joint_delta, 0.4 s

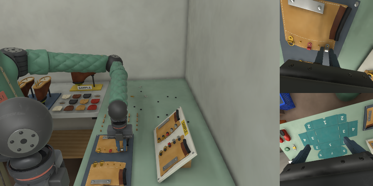R joints 6 105 1 122 106 -87 31, 548 -541 323, 0 0 -100, 0 100 0, 110. L joints 77 33 -94 118 74 -86 -5, 610 12 31, 0 0 -100, 100 -1 0, 18. Torso joints 635. Base. Camera 734 -809 707, -3 90 -43, 100 1 -4

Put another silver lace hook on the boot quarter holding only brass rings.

L504502504503506496501497 B500500500
